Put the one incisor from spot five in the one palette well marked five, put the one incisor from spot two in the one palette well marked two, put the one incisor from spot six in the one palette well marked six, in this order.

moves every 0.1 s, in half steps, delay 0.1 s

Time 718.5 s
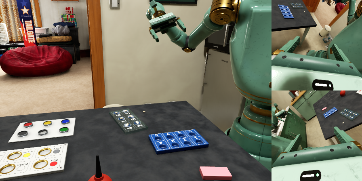C519 R537516464525543413406533489110e574533541 L631523381429547552544472585110e737522365

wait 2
R500502496500500498500
R498504488500498496500
R499508478498496494500e484514486
R499512468498496492500e477520477
R499514458500496488500e471522471
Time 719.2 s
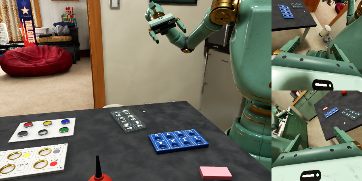C519 R536517461528542414407536487110e572534540 L631523381429547552544472585110e737522365

R502514450500494486500e465522467
R504516442500492486500e461524461
R506516432502490484500e453524455
R508514424506490484500e448522446
R512514418508488486500e444518442
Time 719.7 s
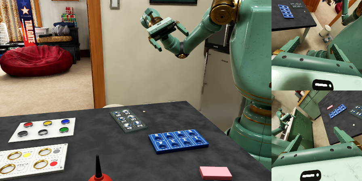C519 R537521446540538417414548481110e563540531 L631523381429547552544472585110e737522365

R519512413510488488500e442514436
R523512411514488490500e440508434
R527510409516490492500e438500430
R529510411520490495500e436494428
R531508413522492499500e438484428
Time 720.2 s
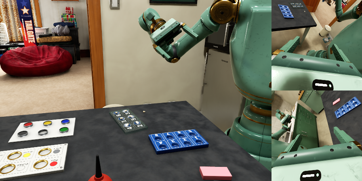C519 R543525422552544427422558479110e547543514 L631523381429548552544472585110e737522365

R530510419524496505500e440474430
R528512427526498509500e442466434
R522516435528502511500
R514520440528508515500
R504522450527514519500e453446453
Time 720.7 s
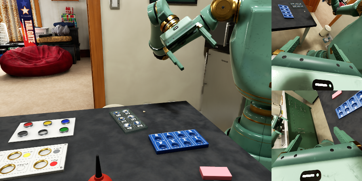C519 R550528403552562441419558490110e531536496 L631523381429547552544472585110e737522365

R491524460527518523500e455438461
R477524467525522525500e461434469
R465524475523526525500e467434477
R454524485521528525500e470432485
R444522494519532525500e476438493
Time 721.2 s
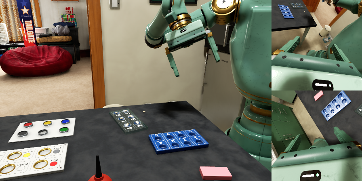C519 R545535393527583452410539517110e520520486 L631523381429547552544472585110e737522365

R434520502515534524500e482440501
R428516510511534524500e486444508
R425512516509534524500e490450512
R425510520507534522500e491452518
R427506524505534520500e496458516
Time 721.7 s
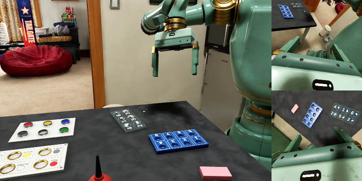C519 R528540395495591459414516548110e515505486 L631523381429547552544472585110e737522365

R431504528504532516500e497466520
R435504530504530514500e499472518
R443504530502526514500e499476520
R451502529502522512500e501480518
R459500525500518510500e502482516
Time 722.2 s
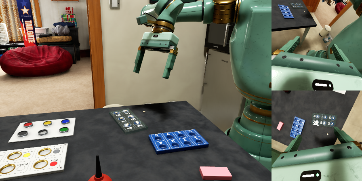C519 R511542402472590466428504569110e515496491 L631523381429547552544472585110e737522365

R465500523500516508500
R475500517500512506500
R482500511500508504500
R492500508500504502500
hold
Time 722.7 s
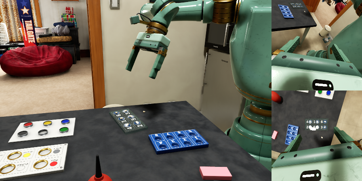C519 R503542406464588470436500577110e515494495 L631523381429547552544472585110e737522365

hold
R496504496500506500460
R490510492500512498460
R484520488502518498460
R482528485502522498460
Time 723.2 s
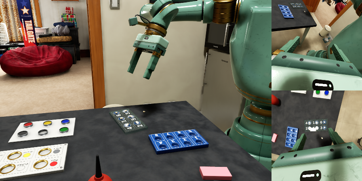C519 R502544405463589472441501581070e515495493 L631523381429547552544472585110e737522365

R482538483500528498460
R482546485500532498460
R482548487502534498469
R484550490502534498500
R488552492500534498500e503520460
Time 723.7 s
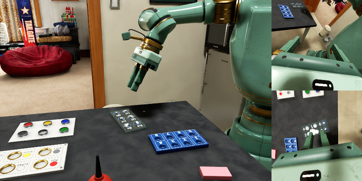C519 R497555401459590484465500594024e514500483 L631523381429547552544472585110e737522365

R492552494500532500500e503518462
R494548498502530498500
R494544498502528498500
R496536498500524498500
R500530500500518500500
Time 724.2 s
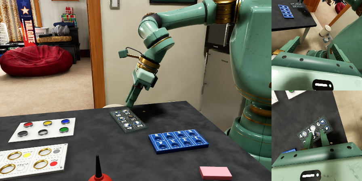C519 R495568399458591497492499600024e515505474 L631523381429547552544472585110e737522365

R500522500500510500500
R498520500
R500512500
R500504500
hold
